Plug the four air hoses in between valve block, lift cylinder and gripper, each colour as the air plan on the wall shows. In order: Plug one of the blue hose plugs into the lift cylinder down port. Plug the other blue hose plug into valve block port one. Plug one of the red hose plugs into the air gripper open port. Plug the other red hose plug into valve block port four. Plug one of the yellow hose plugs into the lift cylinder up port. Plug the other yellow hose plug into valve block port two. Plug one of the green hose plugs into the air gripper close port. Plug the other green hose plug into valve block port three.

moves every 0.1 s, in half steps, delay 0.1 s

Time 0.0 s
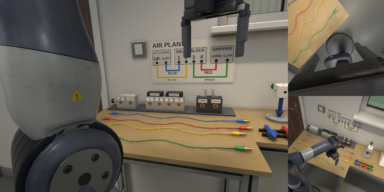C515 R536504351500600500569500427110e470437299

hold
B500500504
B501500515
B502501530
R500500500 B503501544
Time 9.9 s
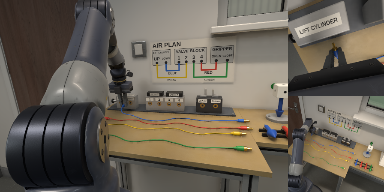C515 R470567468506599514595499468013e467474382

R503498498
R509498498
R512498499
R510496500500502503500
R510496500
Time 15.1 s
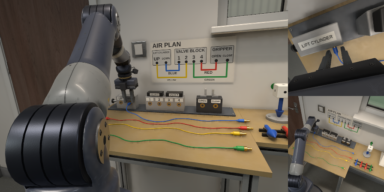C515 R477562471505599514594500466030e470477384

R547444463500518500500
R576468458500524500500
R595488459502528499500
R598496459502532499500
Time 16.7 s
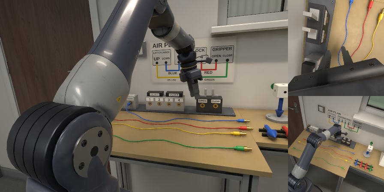C515 R557552435522598503513500401033e501466366

R608498454499540496500
R608500454500536497500
R607510455500534497500
R598526459499532496500
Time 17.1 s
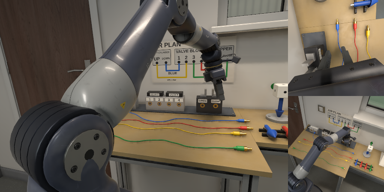C515 R581553425523597496484500401033e512473365

R579546469499526496500
R558554480500518497500
R539548488500512497500
R518532494
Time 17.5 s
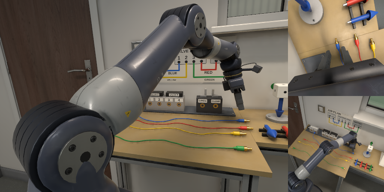C515 R597563419524597491466500406033e523485366

R506514495500502500500
hold
hold
hold
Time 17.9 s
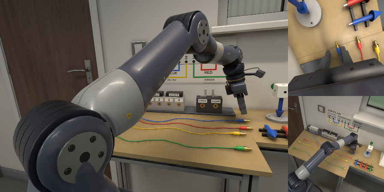C515 R599566419524597491465500406033e525489367

hold
hold
R497500500
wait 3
R498506497
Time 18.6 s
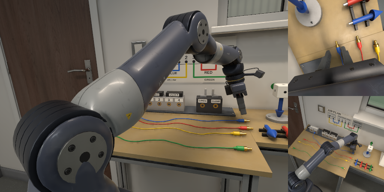C515 R598566419524597491465500406033e525489367

R496516495
R497528492
R497536492502498499500
R496532495
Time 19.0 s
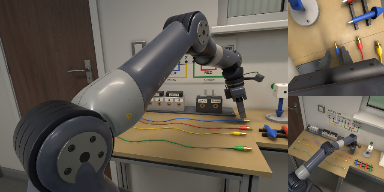C515 R598571418524597491465500406033e525489367

R499522498500500500500
R500512500
R499506498
hold
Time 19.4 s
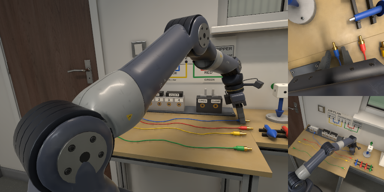C515 R598576418524597491465500406033e526491368

hold
R499498498500500500467
hold
hold
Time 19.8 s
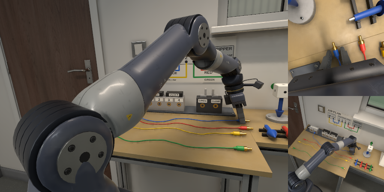C515 R598576418524597491465500406024e526491368

hold
hold
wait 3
R496484501
R490464503500498500500
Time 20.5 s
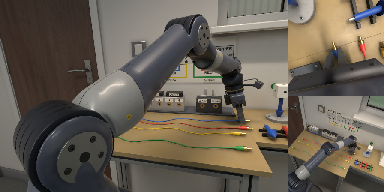C515 R598576418524597491465500406013e526491368

R478438507500488500500
R461422512500478500500
R432432520500470500500
R405456528500462500500
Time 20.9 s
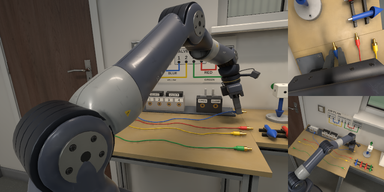C515 R593564420525597493474500403013e522482366

R391476532500454500500
R385490534500450503500
R382496534500446503500
R383496533501444502500
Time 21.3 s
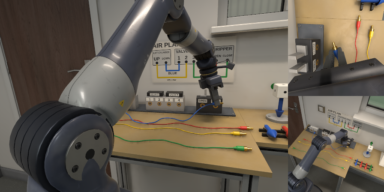C515 R570558427526597502507500400013e508468364

R383494533501442502500
R382494534498442501500
R382494534498442501500
R382496534500442503500
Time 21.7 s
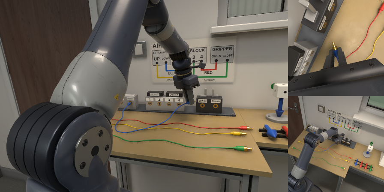C515 R544558435522597512549499413013e496460363

R381496532500444503500
R377496535501444502500
R381504537500450500500
R388516544498456501500
